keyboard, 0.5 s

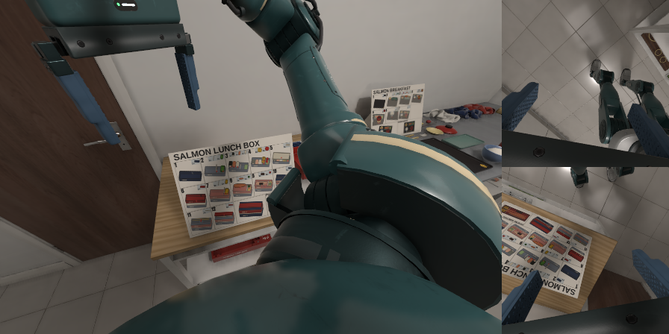R -128 99 217, 0 100 0, -60 0 -80, 110. L -393 222 -202, 0 100 0, 60 0 80, 110. Base. Head -53 42. Camera 579, 0 67 74, 100 0 0

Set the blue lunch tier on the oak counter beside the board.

B -13 -72 10.8
